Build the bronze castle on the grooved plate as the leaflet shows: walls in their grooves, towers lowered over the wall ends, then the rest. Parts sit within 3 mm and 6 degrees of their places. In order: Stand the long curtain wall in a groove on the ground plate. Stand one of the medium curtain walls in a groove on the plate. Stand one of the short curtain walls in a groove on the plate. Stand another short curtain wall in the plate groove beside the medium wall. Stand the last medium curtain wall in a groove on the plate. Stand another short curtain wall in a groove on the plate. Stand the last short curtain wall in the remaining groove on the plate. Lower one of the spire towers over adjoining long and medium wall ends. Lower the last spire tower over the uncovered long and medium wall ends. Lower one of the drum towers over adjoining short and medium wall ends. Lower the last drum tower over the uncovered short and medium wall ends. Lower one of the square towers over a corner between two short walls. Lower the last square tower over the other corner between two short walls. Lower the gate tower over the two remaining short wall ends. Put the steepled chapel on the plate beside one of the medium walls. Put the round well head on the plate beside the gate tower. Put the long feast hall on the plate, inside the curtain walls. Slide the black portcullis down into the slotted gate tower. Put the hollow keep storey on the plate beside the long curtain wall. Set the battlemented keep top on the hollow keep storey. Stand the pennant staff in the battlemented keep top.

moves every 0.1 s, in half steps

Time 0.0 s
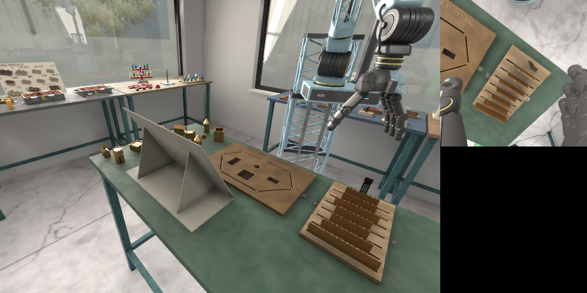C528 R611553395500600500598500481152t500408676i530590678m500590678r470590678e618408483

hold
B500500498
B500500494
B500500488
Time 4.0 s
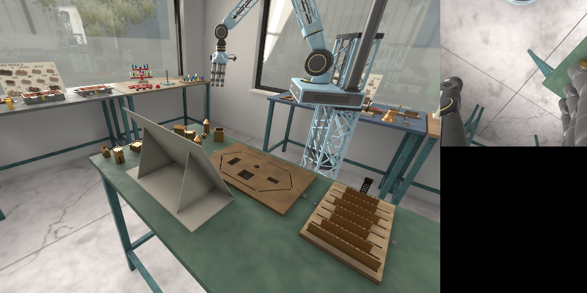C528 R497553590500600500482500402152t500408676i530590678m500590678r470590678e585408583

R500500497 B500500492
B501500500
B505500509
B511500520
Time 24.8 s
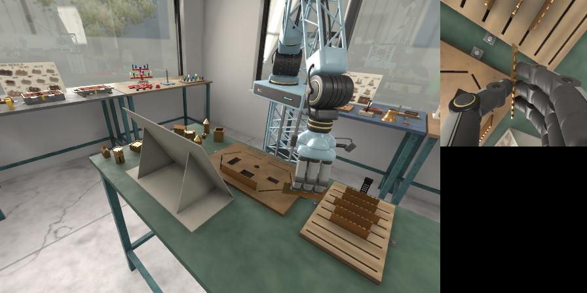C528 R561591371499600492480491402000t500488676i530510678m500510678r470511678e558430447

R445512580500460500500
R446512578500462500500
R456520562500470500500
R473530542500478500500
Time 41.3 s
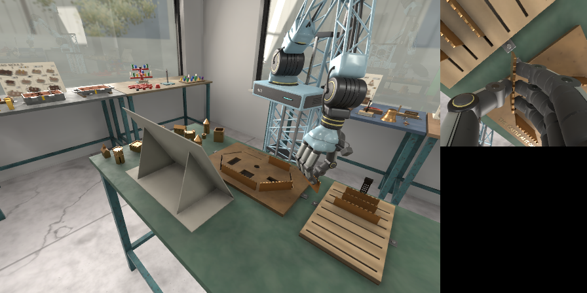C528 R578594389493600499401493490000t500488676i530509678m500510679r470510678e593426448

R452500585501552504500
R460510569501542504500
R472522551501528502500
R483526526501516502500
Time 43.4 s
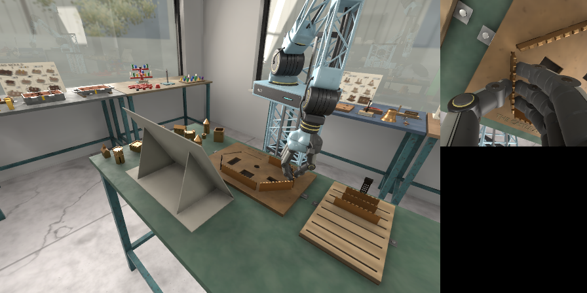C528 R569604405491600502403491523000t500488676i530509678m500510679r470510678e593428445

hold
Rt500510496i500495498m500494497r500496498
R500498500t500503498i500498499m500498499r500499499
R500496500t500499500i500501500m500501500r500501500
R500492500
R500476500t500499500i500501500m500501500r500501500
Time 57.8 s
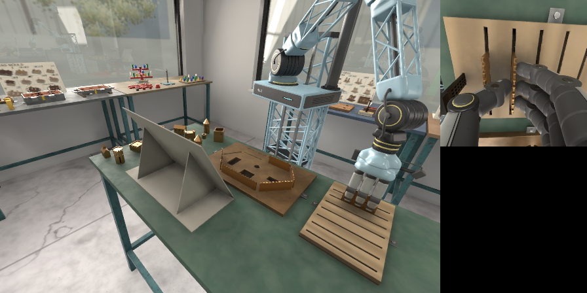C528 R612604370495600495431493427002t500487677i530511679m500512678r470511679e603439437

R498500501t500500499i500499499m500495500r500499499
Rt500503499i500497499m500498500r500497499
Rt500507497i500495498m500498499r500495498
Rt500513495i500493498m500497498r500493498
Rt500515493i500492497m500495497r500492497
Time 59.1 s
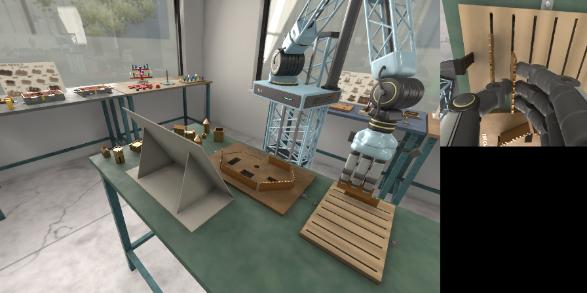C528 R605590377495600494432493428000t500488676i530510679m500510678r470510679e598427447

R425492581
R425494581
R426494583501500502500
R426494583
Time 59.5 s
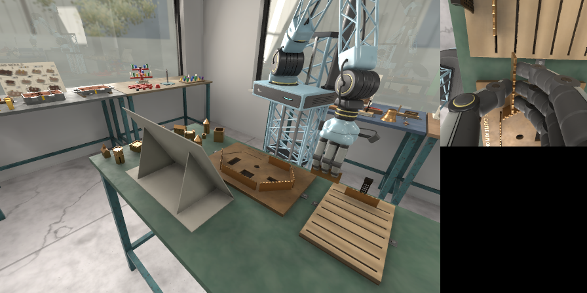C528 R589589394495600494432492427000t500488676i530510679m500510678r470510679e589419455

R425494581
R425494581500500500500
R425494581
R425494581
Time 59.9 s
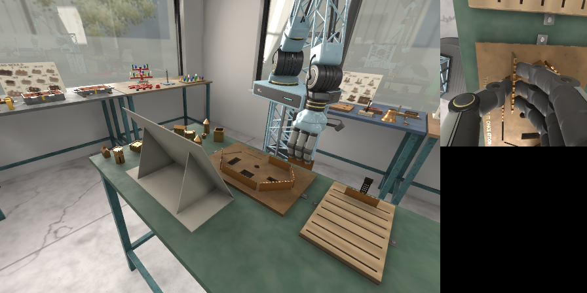C528 R575588410495600494432492427000t500488676i530510679m500510678r470510679e580414464

R425494581501500502500
R426494583
R428494581
R425496581
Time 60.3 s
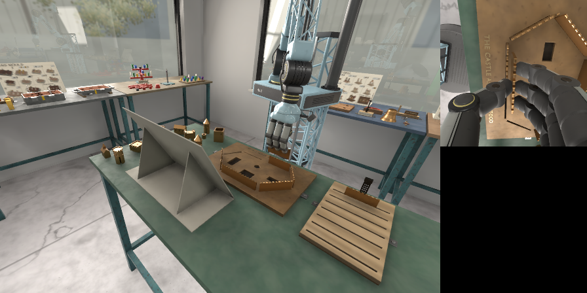C528 R557587430495600494432492427000t500488676i530510679m500510678r470510679e570409472

R425494581500500503500
R428496579
R437510568
R447528552
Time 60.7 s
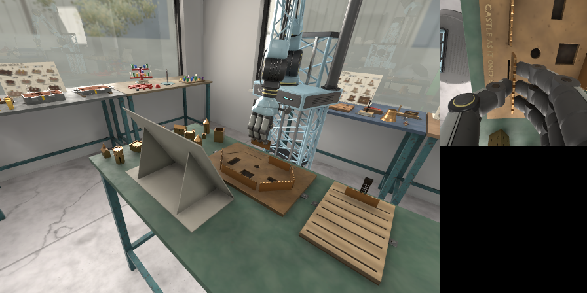C528 R541587446494600493432491427000t500488676i530510679m500510678r470510679e559407480

R468546528
R491554511
R500544503
R501528502
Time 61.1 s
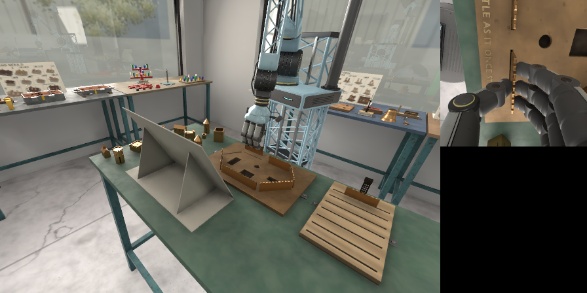C528 R538598450494600494432491427000t500488676i530510679m500510678r470510679e553415469

R500512503
R501504502
hold
R500500500
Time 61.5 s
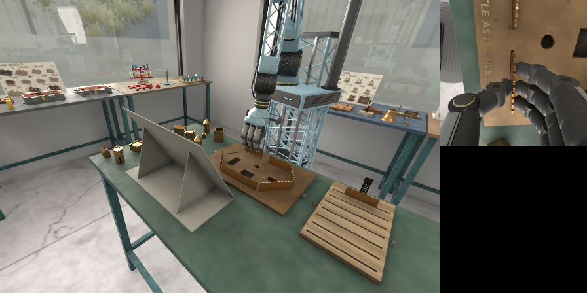C528 R538600450494600494432491427000t500488676i530510679m500510678r470510679e553416467

hold
hold
hold
R500502500
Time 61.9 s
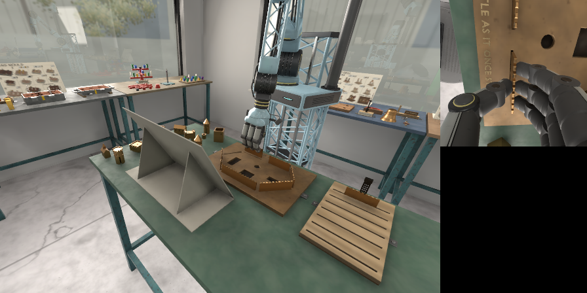C528 R538600450494600494432491427000t500488676i530510679m500510678r470510679e553416467

R499508498499502498500
R499510498
R498510501
R501508502498500501500
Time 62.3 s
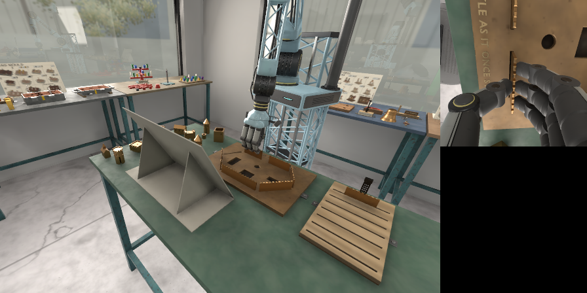C528 R537602450494600493431491428000t500488676i530510679m500510678r470510679e552418465

R501508502
R501510502
R501508502
R500504500
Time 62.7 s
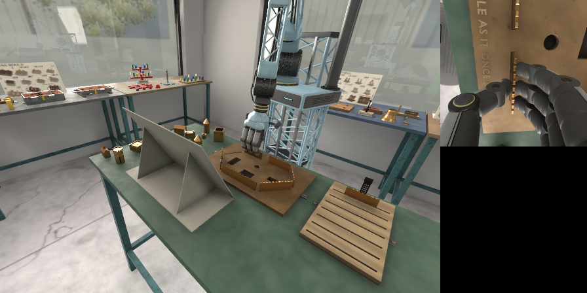C528 R538604450494600493431490428000t500488676i530510679m500510678r470510679e552420462

hold
hold
Rt500510496i500494497m500496498r500494497
Rt500503498i500498499m500499499r500498499
R500498500t500499500i500501500m500501500r500501500
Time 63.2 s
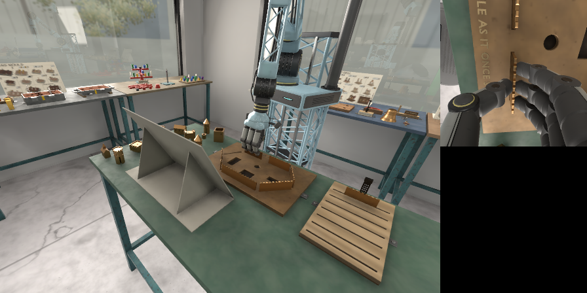C528 R538604450494600493431490428000t500487676i530510679m500511678r470511679e552420462

R500492500
R500476497t500499500i500501500m500501500r500501500
R505460493i500501500m500501500r500501500
R524464482501500502500t500497500i500503500m500503500r500503500
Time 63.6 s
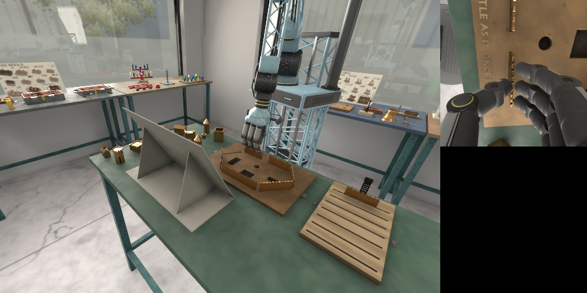C528 R538599449494600492431490428003t500486676i530511679m500512678r470512679e554416467

R542480469503500503500t500494500i500507500m500506500r500506500
R551490455505500503500
R555492450505500503500i500504499m500503500
R559492449503500503500e565502480
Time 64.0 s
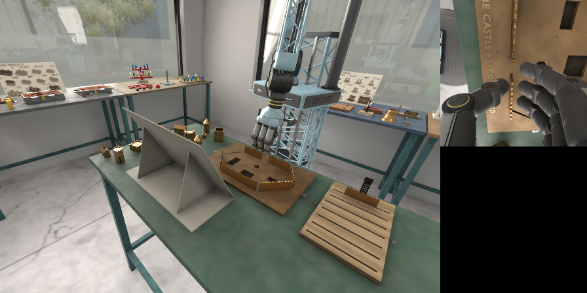C528 R550596440491600496431491428013t500480676i530517678m500517678r470517679e568414465

R566492442504500505500r500500499e562502483
R573492434507500505500e569506482
R580492428507500505500e574510481
R585492424504500505500e569512482
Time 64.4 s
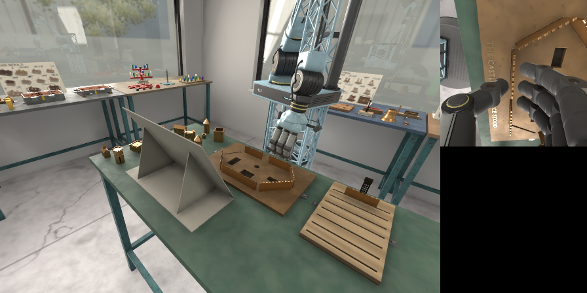C528 R566594425488599500432491428014t500480676i530517678m500517678r470517678e583415461

R585492424504498505500
R585492424507500505500
R585490424507500505500
R585492424504500505500
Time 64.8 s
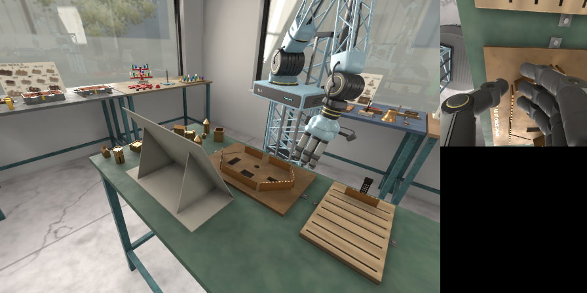C528 R584592408484599504432492427014t500480676i530517678m500517678r470517678e596419457

R583492425504500505500
R583492425507498505500
R585490424507498505500
R583490425504500505500
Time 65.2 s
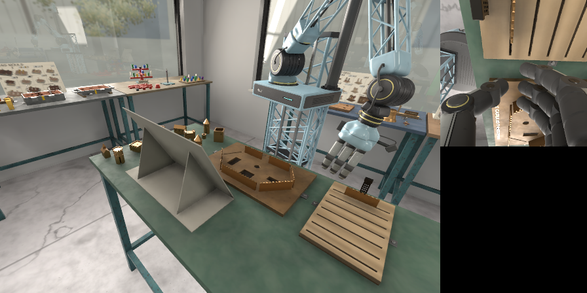C528 R600590394480598508433493426014t500480676i530517678m500517678r470517678e607425451

R583492425504500505500
R582492426504500505500
R576498432504500505500
R559510446503500503500
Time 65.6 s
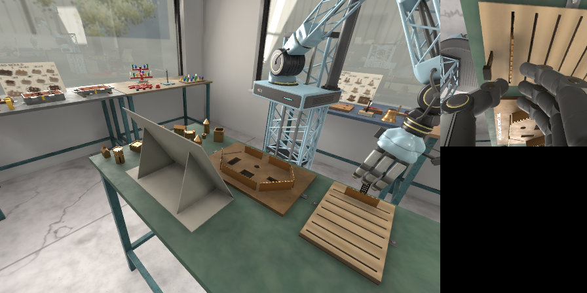C528 R620589377476596512433493426014t500480676i530517678m500517678r470517678e616435444

R539522463501500502500
R517524483
R503520497
R498512501
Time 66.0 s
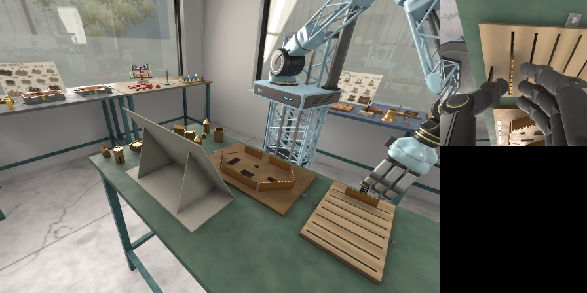C528 R623593373476596513433493426014t500480676i530517678m500517678r470517678e620441440

R498506501
hold
hold
R500512503
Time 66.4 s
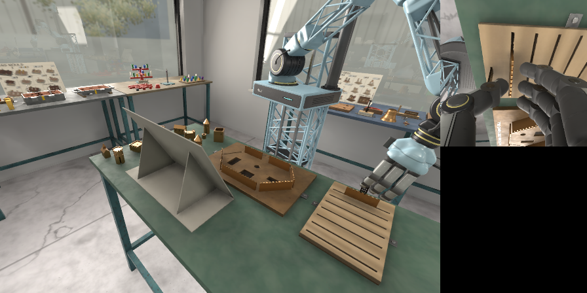C528 R623594373476596513433493426014t500480676i530517678m500517678r470517678e620442440

R500526503
R498538501503498500500
R498540501
R498536501500500500500
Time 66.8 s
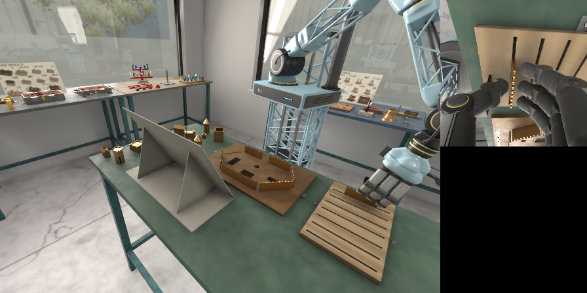C528 R623602374476596514433494426014t500480676i530517678m500517678r470517678e621446436

R500524500
R500510500
hold
hold
R500500500t500503499i500499500m500499500r500499500
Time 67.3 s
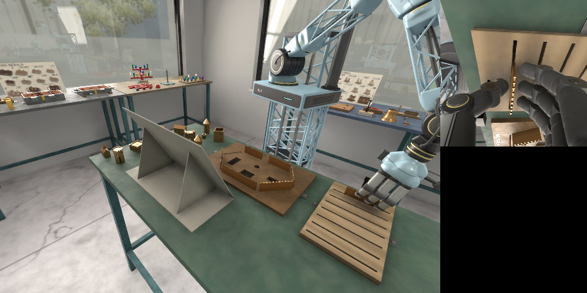C528 R623605374476596513433494426014t500480676i530517678m500517678r470517678e622448435

R500502500t500506499i500496500m500496500r500496500
hold
Rt500505500i500496500m500496500r500496500
Rt500504500i500496500m500496500r500496500
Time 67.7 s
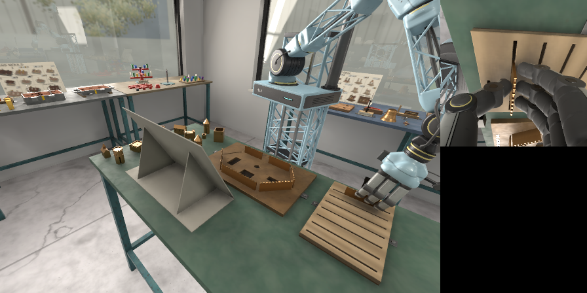C528 R623605373476596513433494426004t500486676i530514678m500513678r470513678e622449435

Rt500504500i500496500m500496500r500496500
Rt500504500i500496500m500496500r500496500
Rt500499500i500495500m500501500r500501500
Rt500502499i500499500m500499500r500499500
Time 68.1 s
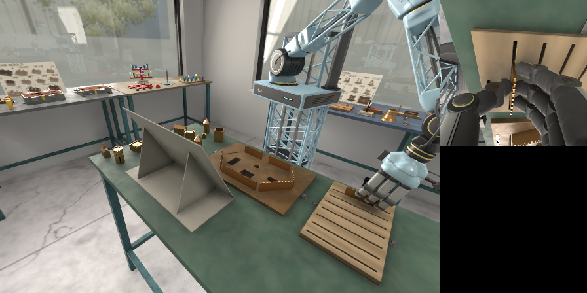C528 R623605373476596513433494426002t500486676i530510679m500511678r470511678e622449435

Rt500508496i500497498m500497498r500496498
Rt500513494i500495497m500494497r500493497
Rt500514494i500494497m500493497
hold
hold
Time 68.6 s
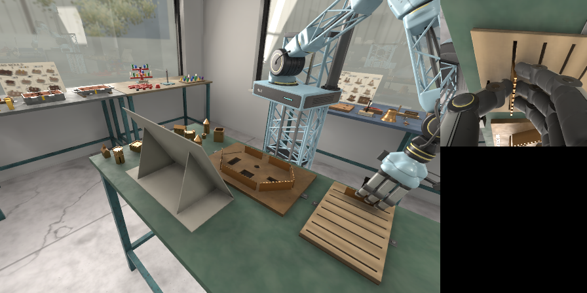C528 R623605373476596513433494426000t500488675i530510678m500510677r470510678e622449435

R498478501t500512495
R497454503
R488428510497506500500
R475416519496514498500
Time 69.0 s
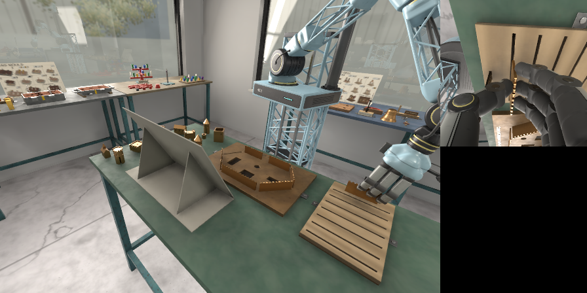C528 R622596374476596513432493427000t500488675i530510678m500511677r470511678e620442439

R448432535495526497500
R426460551495538497500
R414482559495544497500
R412494560493546495500
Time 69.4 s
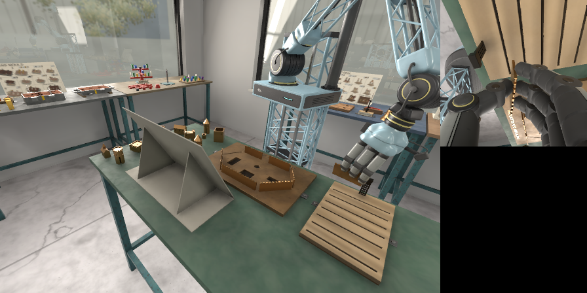C528 R610587382481597513418492443000t500488675i530510678m500511677r470511678e611430448

R411498562495546497500
R411498562496546495500
R413498562496546495500
R411500562497546497500
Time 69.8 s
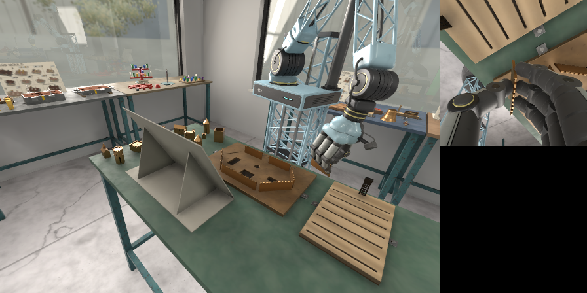C528 R589587398490599514402493480000t500488675i530510678m500511677r470511678e601423453

R411498562499546498500
R412498560500546497500
R412498560500544497500
R411500562500544497500
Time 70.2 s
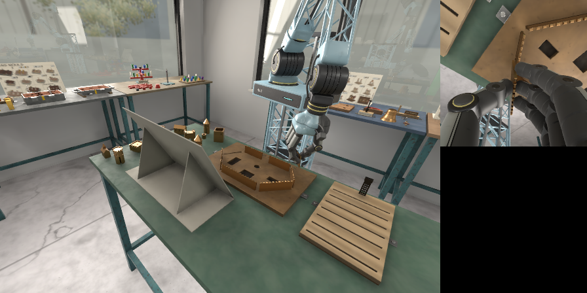C528 R570587411498599515401496514000t500488675i530510678m500511677r470511678e589418457

R412500560502546496500
R411498562503546497500
R411500562505546496500
R412500560505546496500
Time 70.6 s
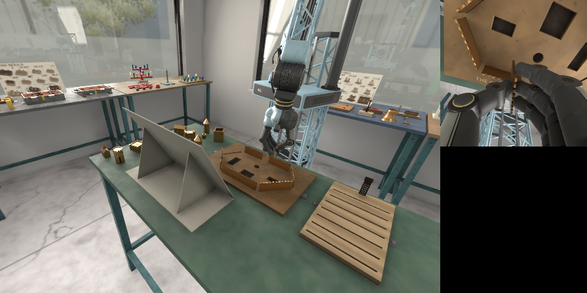C528 R551587424506599515412498547000t500488675i530510678m500511677r470511678e576416460

R411500562506544498500
R412498560506544498500
R412500560506546498500
R412500560509546498500
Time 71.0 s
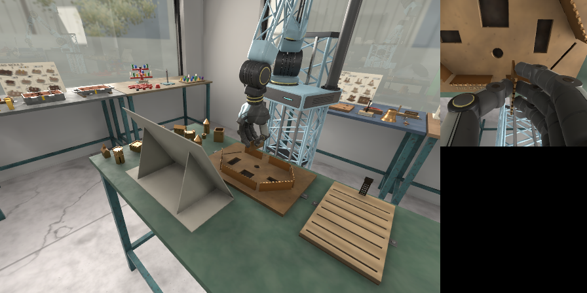C528 R532587437514598515433498574000t500488675i530510678m500511677r470511678e564417462

R412500560509544498500
R414502559509542498500
R421512555509540498500
R434528546509534498500
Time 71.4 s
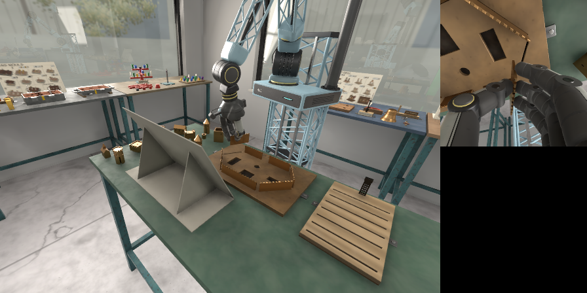C528 R514588450521596516460494592000t500488675i530510678m500511677r470511678e551420462

R461546526507520499500
R485558510
R497548503
R501530502
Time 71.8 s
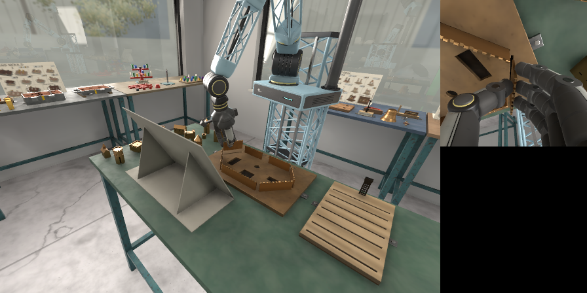C528 R508598454523596517469491595000t500488675i530510678m500511677r470511678e542429455

R501512502
R500504500
hold
R500500500
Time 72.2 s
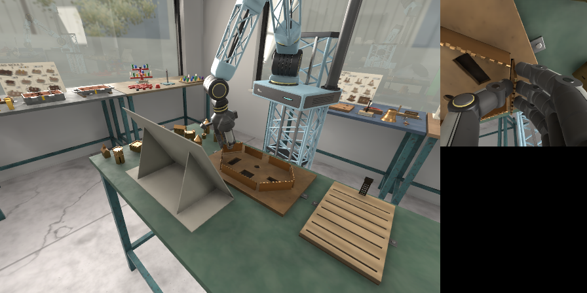C528 R508601454523596517468491594000t500488675i530510678m500511677r470511678e542430454

hold
hold
R500498500500502500500i500493497m500494498
hold
R500500500
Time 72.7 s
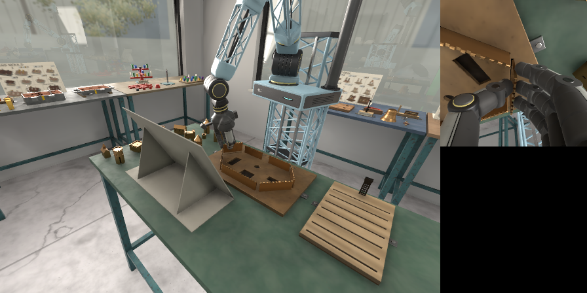C528 R508601454523596517469491595000t500488675i530510678m500511678r470511678e542430454

R502504499
R503506500
R503506500
R501508502
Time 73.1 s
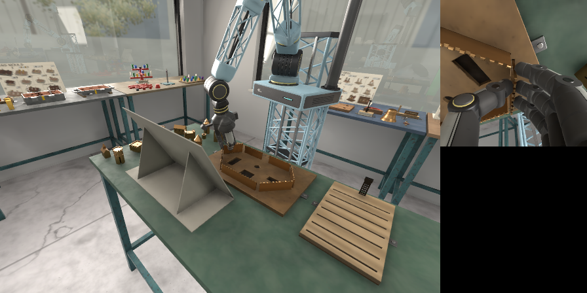C528 R509602454523596517469491595000t500488675i530510678m500511678r470511678e541431454

R500508500
R500510500
R500508500
R500506500
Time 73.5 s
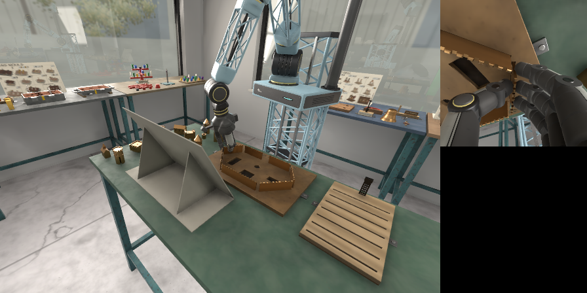C528 R509604454523596517469491595000t500488675i530510678m500511678r470511678e540433453

hold
R500500500
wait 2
Rt500506498i500497499m500497499r500497499
R500498500t500501500i500499500m500499500r500499500
R500496500t500499500i500501500m500501500r500501500
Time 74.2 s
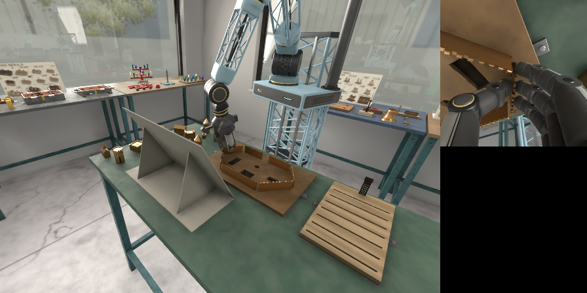C528 R509605454523596517469491595000t500488676i530511678m500511678r470511678e540433453

R500492500
R500476500t500499499i500501499m500501499r500501499
R497460503500498500500i500501500m500502500r500502500
R478444508494488502500t500495500i500505500m500505500r500505500
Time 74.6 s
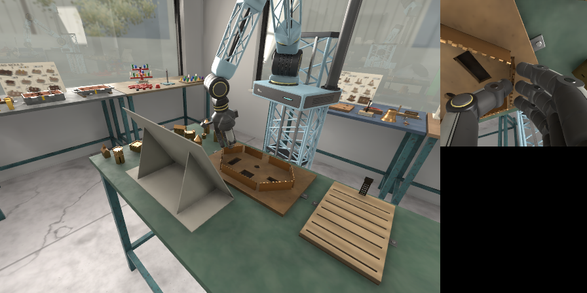C528 R509600454523596517469491595003t500486675i530512678m500512677r470512677e542429455

R455438512488476505500t500491500i500509500m500509500r500509500
R435448520485464507500t500488500i500512500m500511500r500511500
R423462522485458510500t500487500i500512500m500512500r500512500
R421468521486456512500t500487500i500512500m500512500r500512500
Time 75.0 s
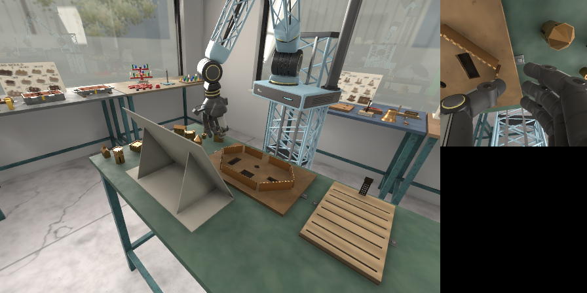C528 R493588458512599511443498582027t500474676i530524678m500525678r470524678e541420467

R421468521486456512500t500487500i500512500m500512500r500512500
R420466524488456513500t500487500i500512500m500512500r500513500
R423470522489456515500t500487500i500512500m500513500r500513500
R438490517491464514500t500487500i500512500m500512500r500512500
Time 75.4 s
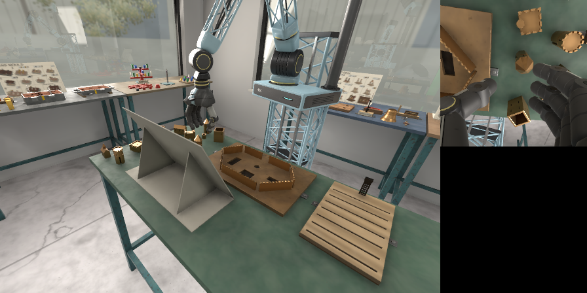C528 R478582462502600505422498562052t500462676i530537678m500537678r470537678e537416479

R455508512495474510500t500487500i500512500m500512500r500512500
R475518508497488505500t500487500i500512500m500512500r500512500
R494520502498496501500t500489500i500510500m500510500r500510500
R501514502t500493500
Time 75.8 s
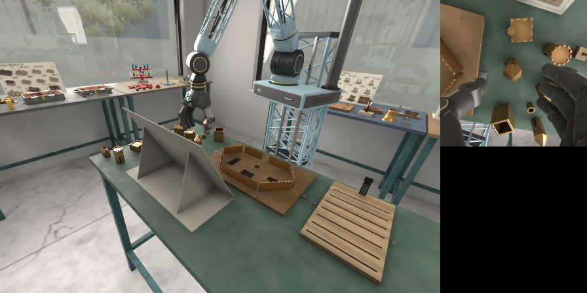C528 R472585464497600502415497552080t500448676i530550678m500551678r470551678e531417481

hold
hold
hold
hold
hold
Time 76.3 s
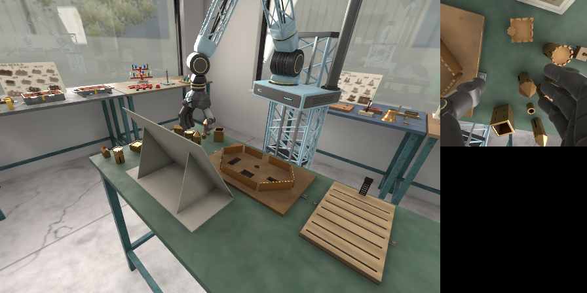C528 R472585464497600502415497552086t500445676i530553678m500554678r470554678e531417481

hold
R500488506503492500500t500498500i500502500m500501500r500501500
R498478513506478500500t500495500i500505500m500505500r500505500
R496482522511460501500t500494500i500506500m500506500r500506500
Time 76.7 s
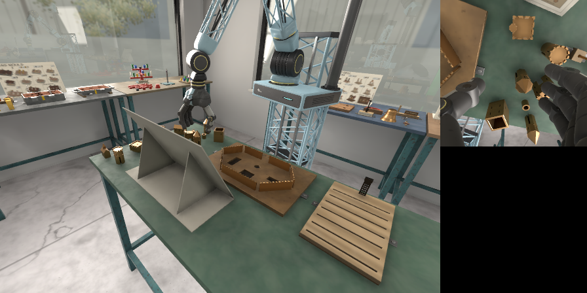C528 R472582466497600504409495542090t500442676i530556678m500556678r470556678e533416482

R495492531516444500500
R493496532517436498500
R493496535519436497500
R495498534517442496500
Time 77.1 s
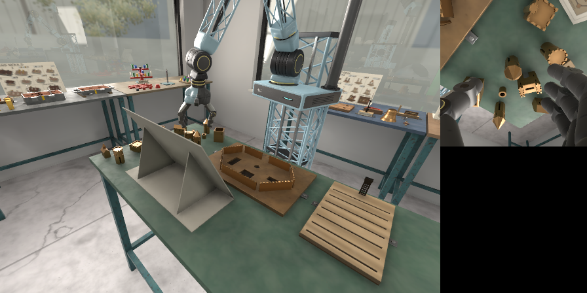C528 R470582473494599515400494496097t500439676i530559678m500559678r470559678e533415482

R495502525516452497500
R496510514510472499500
R500516506504490499500
R500512503
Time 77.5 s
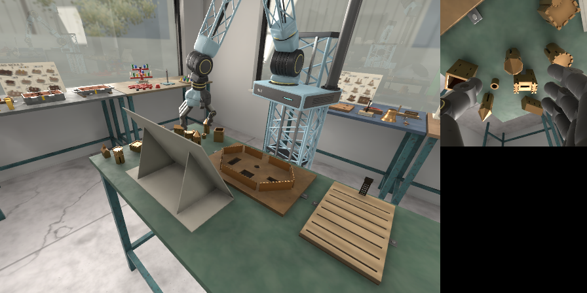C528 R470584476492598519403497477097t500439676i530559678m500559678r470559678e532417481

R500506500
hold
hold
hold
hold
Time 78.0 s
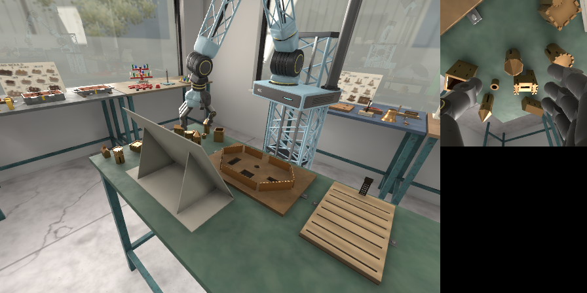C528 R470584476492598519403497478097t500439676i530559678m500559678r470559678e532417480

R498514501t500505500i500496500m500496500r500496500
R497530500t500509500i500492500m500492500r500492500
R497540500t500512500i500489500m500489500r500489500
R499542498i500488500m500488500r500488500
